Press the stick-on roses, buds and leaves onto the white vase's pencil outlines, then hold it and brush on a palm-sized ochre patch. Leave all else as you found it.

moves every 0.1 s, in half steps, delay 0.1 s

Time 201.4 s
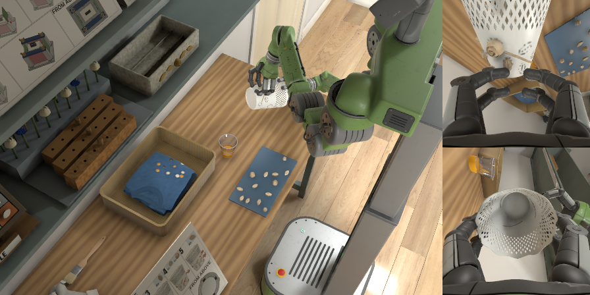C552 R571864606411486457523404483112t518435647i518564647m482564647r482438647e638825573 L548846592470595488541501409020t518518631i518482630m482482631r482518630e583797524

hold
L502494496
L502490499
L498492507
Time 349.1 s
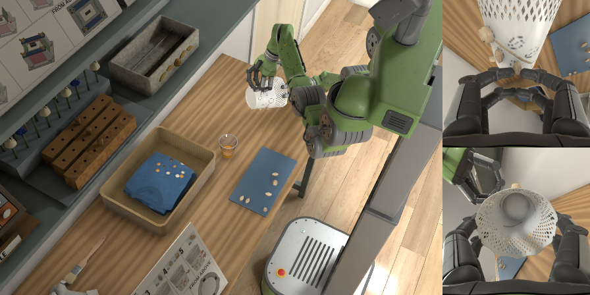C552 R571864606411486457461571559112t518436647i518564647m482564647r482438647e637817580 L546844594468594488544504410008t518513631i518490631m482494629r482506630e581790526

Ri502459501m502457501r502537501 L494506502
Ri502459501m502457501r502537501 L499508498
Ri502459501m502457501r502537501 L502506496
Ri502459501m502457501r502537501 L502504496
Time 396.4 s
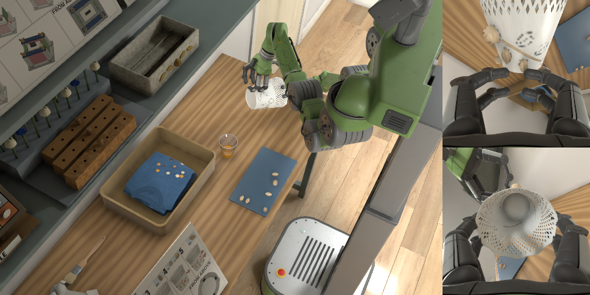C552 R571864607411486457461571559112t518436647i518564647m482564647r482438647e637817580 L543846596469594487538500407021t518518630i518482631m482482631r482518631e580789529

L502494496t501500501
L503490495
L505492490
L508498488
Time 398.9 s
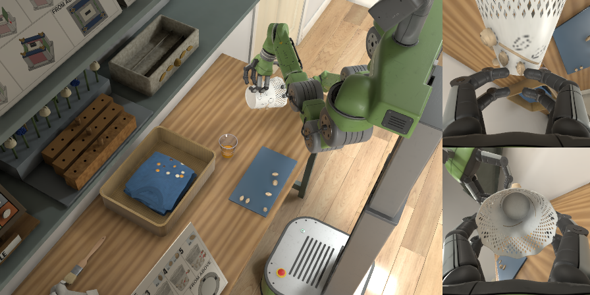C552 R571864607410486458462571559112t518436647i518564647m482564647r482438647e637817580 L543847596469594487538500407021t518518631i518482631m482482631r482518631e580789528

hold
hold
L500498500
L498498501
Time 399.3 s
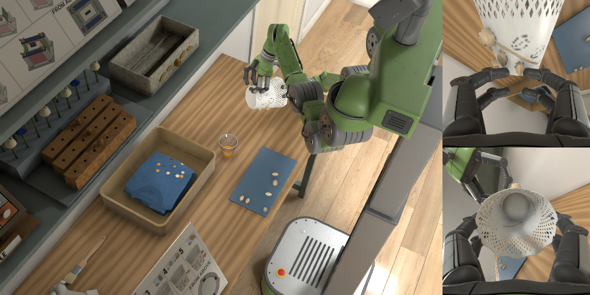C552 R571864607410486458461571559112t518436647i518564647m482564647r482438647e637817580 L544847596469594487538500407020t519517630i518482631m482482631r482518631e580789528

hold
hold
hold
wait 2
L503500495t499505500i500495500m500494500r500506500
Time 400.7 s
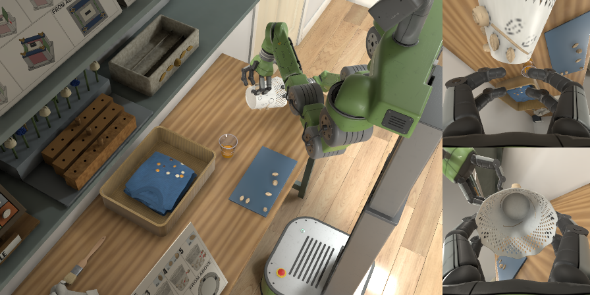C552 R571864607411486457461571559112t518436647i518564647m482564647r482438647e637817580 L543844585474595481564502423032t519524631i518476631m482476631r482524631e579790521

L505546391503422497500
L510556392502422496500
L516562392502420496500
L520564394500420494500
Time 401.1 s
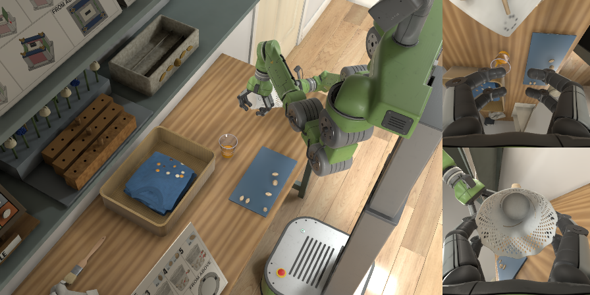C552 R571864606411486457461571559112t518436647i518564647m482564647r482438647e637817580 L545854563489596474594502467032t518524631i518476631m482476631r482524631e579793507

L523562394499422496500e505522428
L526560397498422494500
L528560400498422494500
L531560403498422494500
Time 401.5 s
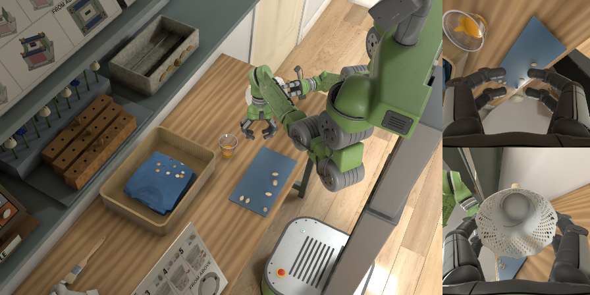C552 R571864606411486457461571559112t518436647i518564647m482564647r482438647e637817580 L551867543508596473598498522032t518524631i518476631m482476631r482524631e581796492

L534558403496424495500
L533556406496424495500
L533552409496424495500
L536552412495422497500
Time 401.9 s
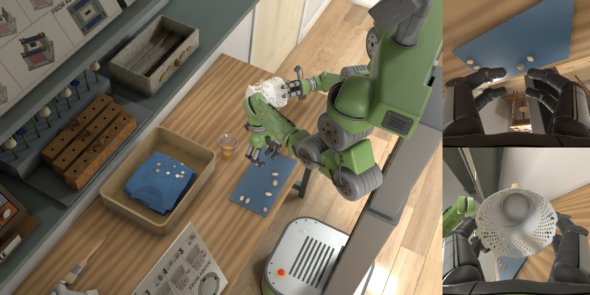C552 R571864606411486457461571559112t518436647i518564647m482564647r482438647e637817580 L558879524525595480572496570032t518524631i518476631m482476631r482524631e586800477

L534552416494424500500
L532554423494426500500
L527556433494434500500
L517548455496454501500
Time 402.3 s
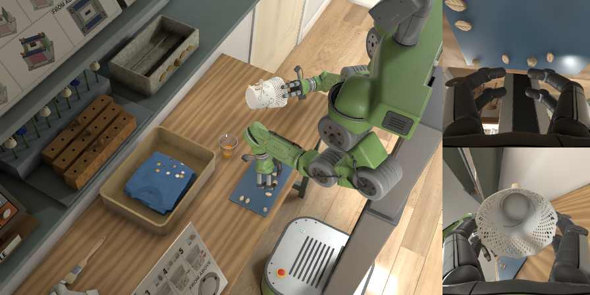C552 R571864606411486457461571559112t518436647i518564647m482564647r482438647e637817580 L564890509534594492527499596032t518524631i518476631m482476631r482524631e595802465

L509536477498474501500
L502520490498488501500
L502510496
hold
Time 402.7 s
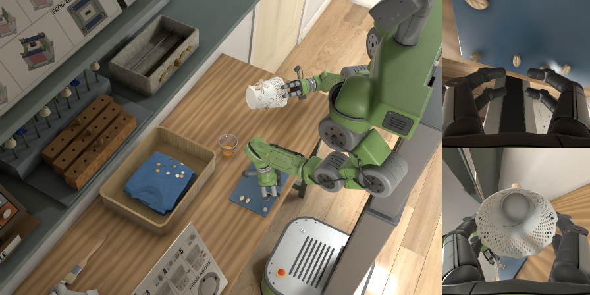C552 R571864606411486457461571559112t518436647i518564647m482564647r482438647e637817580 L565895506534594495515500599032t518524631i518476631m482476631r482524631e597803464

hold
hold
L503510497500502500500t500495500i500505500m500505500r500495500
L503520497500504500500
L503524497i500505500m500505500r500495500
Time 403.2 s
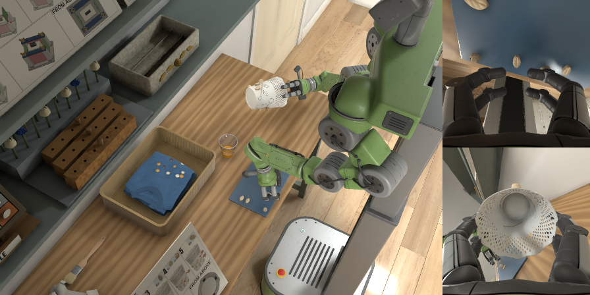C552 R571864606411486457461571559112t518436647i518564647m482564647r482438647e637817580 L566897506534594494516501599027t518521631i518478631m482478631r482522631e596804464

L502520499t500497500i500505500m500505500r500495500
L502512499i500505500m500505500r500495500
L500506497t500498500i500505500m500505500r500495500
Lt500497500i500505500m500505500r500495500e509522489
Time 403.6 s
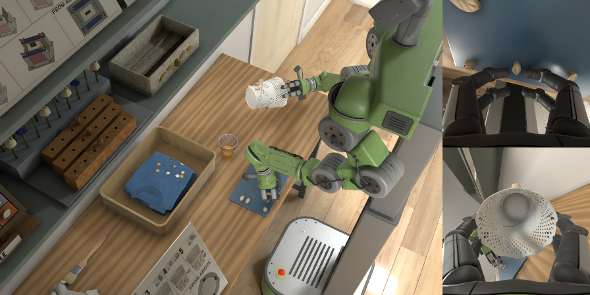C552 R571864606411486457461571559112t518436647i518564647m482564647r482438647e637817580 L566900506534594494517501599017t518518631i518484631m482484631r482516631e596806465

Lt500496500i500505500m500505500r500495500e509520489
L502498499t500496500i500505500m500505500r500495500
Lt500496500i500505500m500505500r500495500
Lt500501500i500500499m500505500r500495500
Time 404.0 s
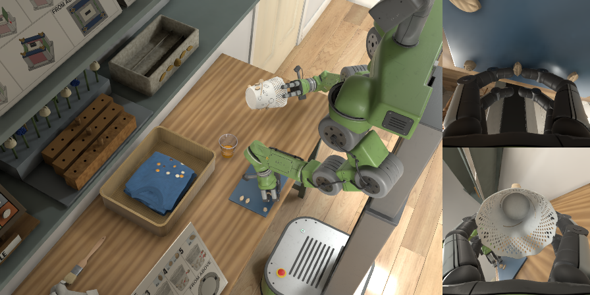C552 R571864606411486457461571559112t518436647i518564647m482564647r482438647e637817580 L566900506534594494516500599009t518514631i518489631m482490631r482510631e597808464

Li500500499m500505500r500495500
Lt500498499i500504498m500502499r500498499
Lt500495498i500508497m500504497r500496497
hold
Lt500495498i500508496m500504497r500496497
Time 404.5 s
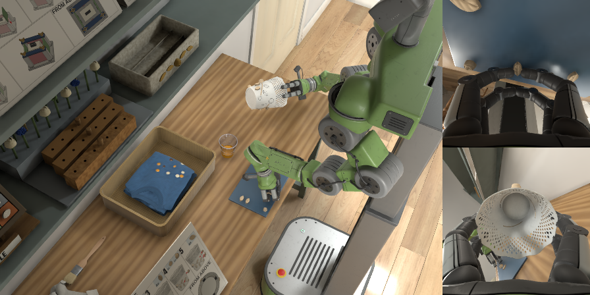C552 R571864606411486457461571559112t518436647i518564647m482564647r482438647e637817580 L566900506534594494516500599008t518513631i518490631m482494630r482507630e597808464

Li500508496
Le505510493
L502496499
L502494499
L502490499
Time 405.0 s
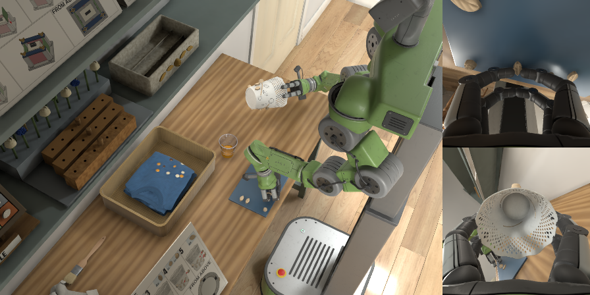C552 R571864606411486457461571559112t518436647i518564647m482564647r482438647e637817580 L566900506534594494517500599008t518513631i518490631m482494630r482506630e597808464

L501484502500504500500t500495497i500509495m500505497r500495497
L499464514501520502500
L499444530501542502500i500508496m500504498r500496498
L497440549500562500500
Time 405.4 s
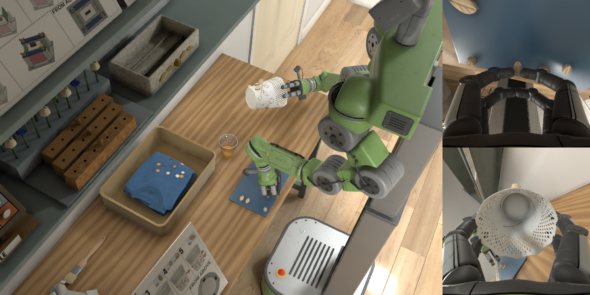C552 R571864606411486457461571559112t518436647i518564647m482564647r482438647e637817580 L565895508532594491525500597008t518513631i518490631m482494629r482506629e597807464

L496446564498574501500t500494496i500510494m500506497r500494497
L494450573498578501500t500495497i500509495m500504498r500496498
L494450573498578501500
L493450572500578500500t500494496i500510494m500506497r500495497
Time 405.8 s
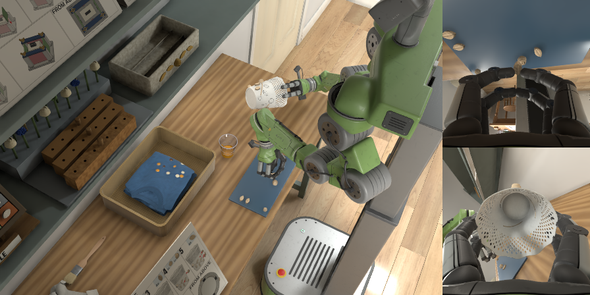C552 R571864606411486457461571559112t518436647i518564647m482564647r482438647e637817580 L564882523521594474575502566008t518513631i518490631m482494630r482506629e589804475

L494450570501580502500t500493496i500511494m500507496r500493496
L494448570501580502500i500512493m500508496r500492496
L496446569500578503500t500492495i500513492m500509495r500491495
L493446569500578503500t500491494i500514491m500510494r500490494
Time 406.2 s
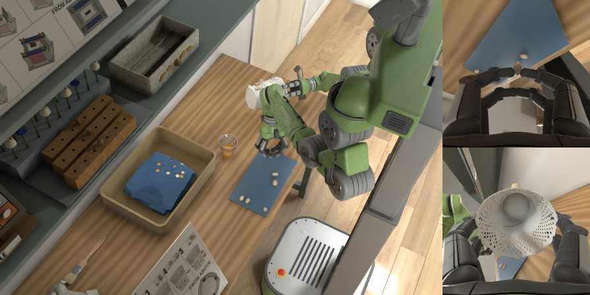C552 R571864606411486457461571559112t518436647i518564647m482564647r482438647e637817580 L562872537502594467599503516007t518513631i518490631m482494630r482506630e587801486

L491446570501578502500
L491446570501578502500
L493444569500580503500
L493444569500580503500
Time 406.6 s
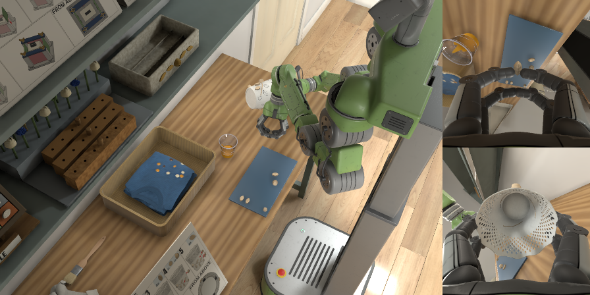C552 R571864607411486457461571559112t518436647i518564647m482564647r482438647e637817580 L559861552483594471592504461007t518513631i518490631m482494630r482506630e587800495

L493446569500580503500
L493446569500580503500
L494448570500580503500
L493452572500580503500
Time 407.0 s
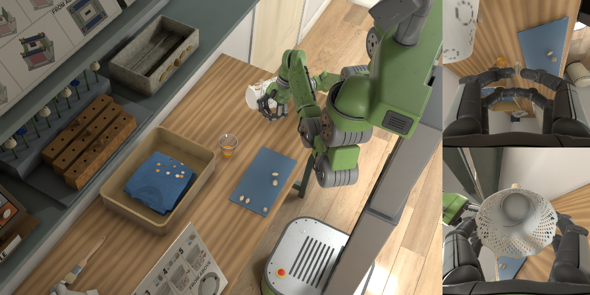C552 R571864606411486457461571559112t518436647i518564647m482564647r482438647e637817580 L558851566470594482562505422007t518513631i518490631m482494630r482506630e589800500

L493456572500580503500
L493458572500580503500
L492462575498580501500
L492470575498580501500
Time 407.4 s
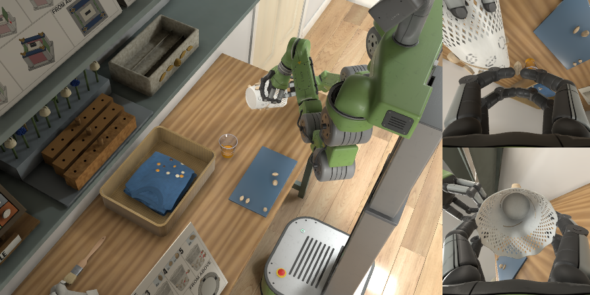C552 R571864606411486457461571559112t518436647i518564647m482564647r482438647e637817580 L556842584464593503504504400007t518513631i518490631m482494630r482506630e589802508

L492478575498580501500
L494492570498578501500
L496506564500572500500
L498518544500552500500
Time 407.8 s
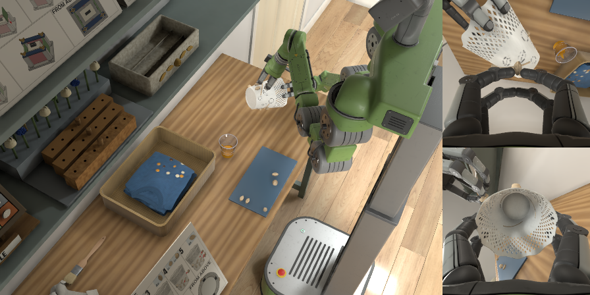C552 R571864607411486457461571559112t518436647i518564647m482564647r482438647e637817580 L554840598468593517457502410007t518513631i518490631m482494630r482506630e587802513

L498522523500532500500
L501516507500516500500
L502506499502508499500t501493496i499511494m500507496r500493496
L502502496t501495497i499508496m500504498r500496498
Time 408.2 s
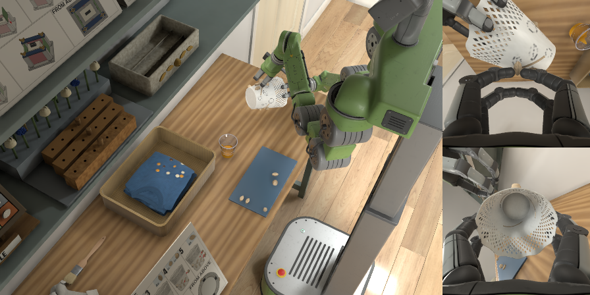C552 R571864607411486457461571559112t518436647i518564647m482564647r482438647e637817580 L554843603472593523439502420007t518513631i518490631m482494630r482506630e585803515

Li499508496e498534513
Li499508496
Li499508495
L502500499
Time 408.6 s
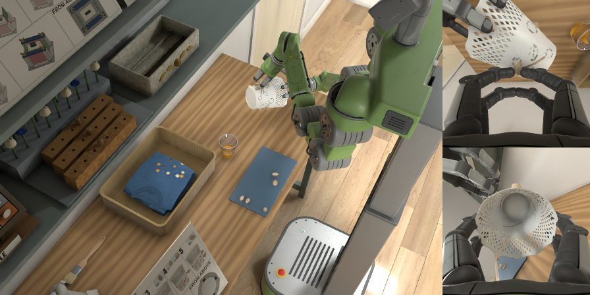C552 R571864606411486457461571559112t518436647i518564647m482564647r482438647e637817580 L554843603473593524439502421008t519513631i518490632m482494630r482506630e585803514

L502506499498502501500
L502514499498506501500
L502514499
L500510497
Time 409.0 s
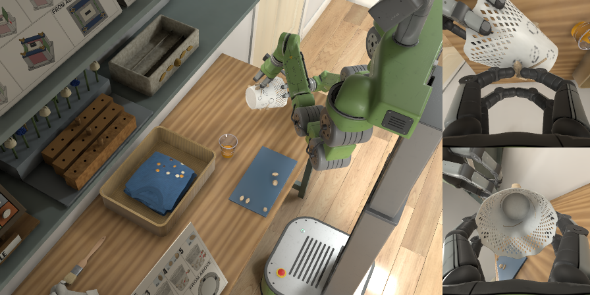C552 R571864607411486457461571559112t518436647i518564647m482564647r482438647e637817580 L554846604473593523437501422008t519513631i518490632m482494630r482506630e585804515

hold
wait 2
Lt500497498i500506496m500503498r500497498
L500498497t500499499i500502499m500501499r500499499
Lt500501500i500499500m500499500r500501500
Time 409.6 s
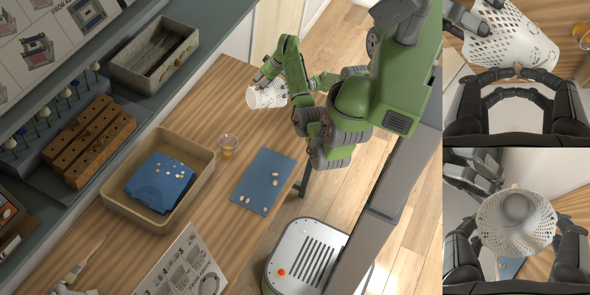C552 R571864606411486457461571559112t518436647i518564647m482564647r482438647e637817580 L554846604473593524437502423008t519513631i518490632m482494630r482506630e585804514

L499496496t500502500m500499500r500501500
L499492496t500503500i500497500m500498500r500502500
L499486498t500503500i500497500m500498500r500502500
L505488509t500506500i500493500m500491500r500509500
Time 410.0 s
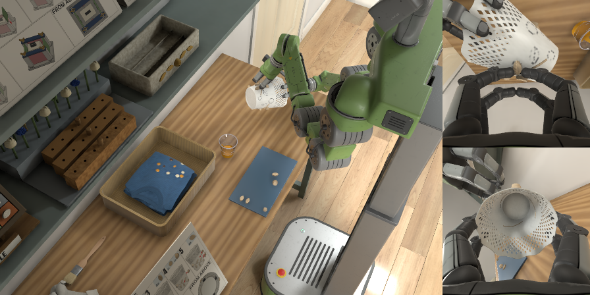C552 R571864607411486457461571559112t518436647i518564647m482564647r482438647e637817580 L554846604473593524437501423012t519516631i518488632m482492630r482508630e585804515

L511494517t500503499i500494499m500490500r500509500
L510502512
L505504503t500499500r500504501
L502506496
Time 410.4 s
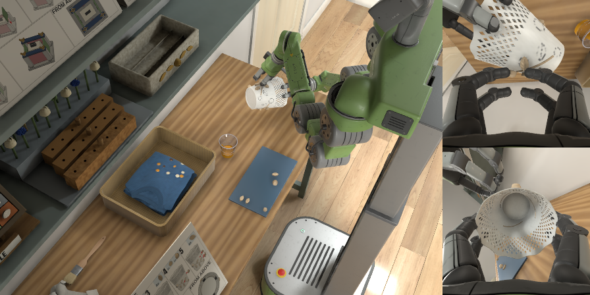C552 R571864607411486457461571559112t518436647i518564647m482564647r482438647e637817580 L555845606473593523437501422021t519519630i518482631m482483630r482517630e585803517

Rt500526503i500458501m500456501r500536501 L502506496
hold
hold
L502496496t499499501
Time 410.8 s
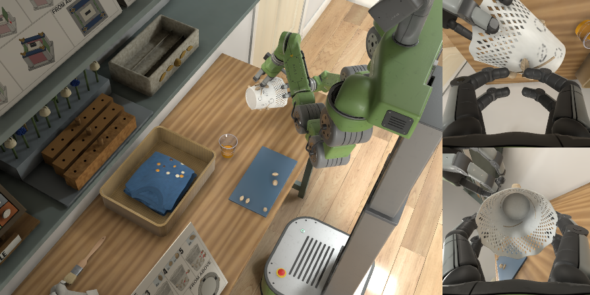C552 R571864606411486457461571559112t519436647i518564647m482564647r482438647e637817580 L555846606473593524437501423021t519519630i518482631m482482630r482518631e585803517

L500492494
L495492488
L493498482
L496506485
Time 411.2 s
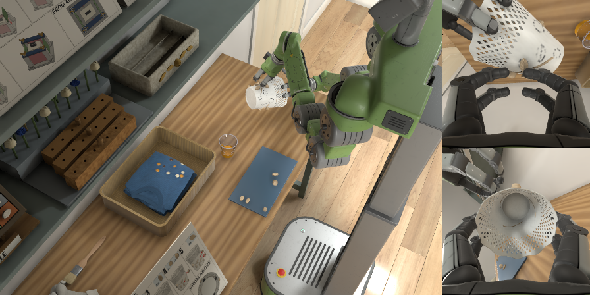C552 R571864607411486457461571559112t519435647i518563647m482564647r482438647e637817580 L555845605473593524437502423020t518518631i518482631m482482630r482518631e585803515

L499508493
L502506499
hold
hold
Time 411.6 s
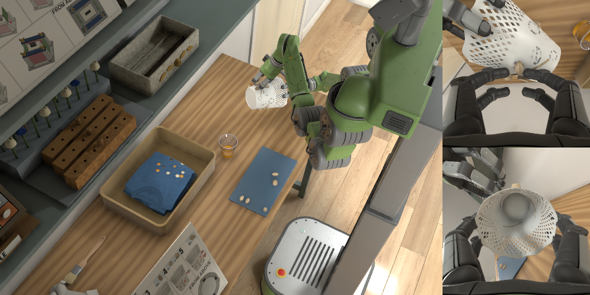C552 R571864606411486457461571559112t519435647i518563647m482564647r482438647e637817580 L554847604473593524437502422020t518518631i518482631m482482630r482518631e585804515

hold
hold
L503496497
L504496499
hold
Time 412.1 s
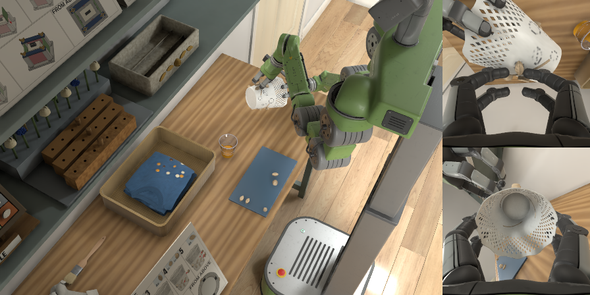C552 R571864606411486457461571559112t519435647i518563647m482564647r482438647e637817580 L555846605473593524437502423020t518518631i518482631m482482630r482518631e585804515

L504498499
hold
hold
hold
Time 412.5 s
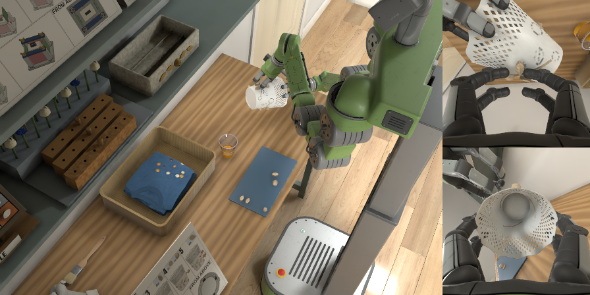C552 R571864607411486457461571559112t519435647i518563647m482564647r482438647e637817580 L555846605473593524437501423020t518518631i518482631m482482630r482518631e585804515

L498494494
L496490493
L500488506
L506492519
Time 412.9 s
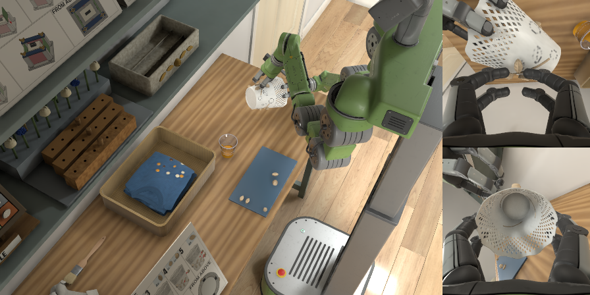C552 R571864606411486457461571559112t519435647i518563647m482564647r482438647e637817580 L555845605473593524437502423020t518518631i518482631m482482630r482518631e585803516

L507496518
L504504505
L500506497
L500508494
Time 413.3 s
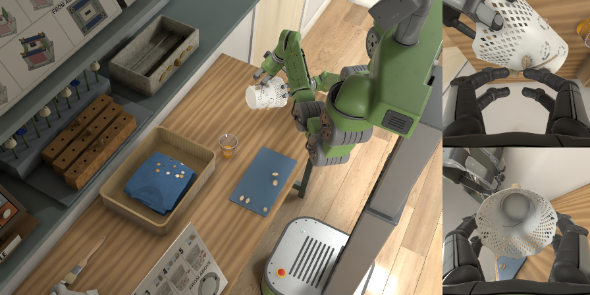C552 R571864607411486457461571559112t519435647i518563647m482564647r482438647e637817580 L555845608473593523437501423020t518518631i518482631m482482630r482518631e585802518

hold
L502502496t501501500
L502496496
L500490494
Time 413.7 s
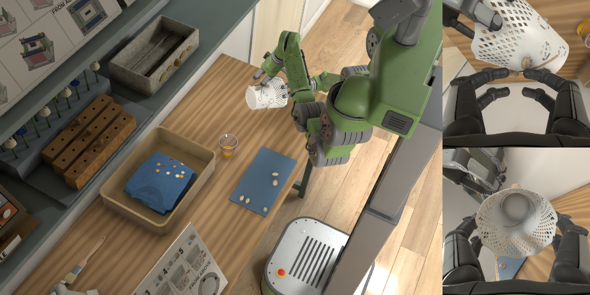C552 R571864606411486457461571559112t519435647i518563647m482564647r482438647e637817580 L555846607473593524437501423021t519518630i518482631m482482630r482518631e585802518

L498492486
L496498477
L499504480
L501508489
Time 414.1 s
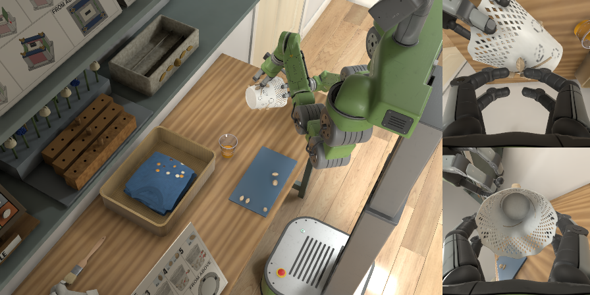C552 R571864607411486457461571559112t519435647i518563647m482564647r482438647e637817580 L555846605473593524437502423021t519518631i518482631m482482630r482518631e585803515

hold
L502504499
hold
hold
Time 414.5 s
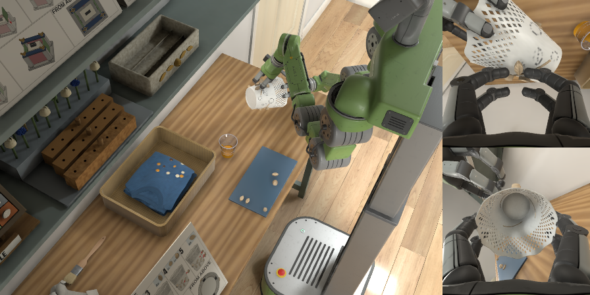C552 R571864607411486457461571559112t519435647i518563647m482564647r482438647e637817580 L555847605473593524437501423021t519518631i518482631m482482630r482518631e585804515

hold
hold
hold
L503496500
L507496502
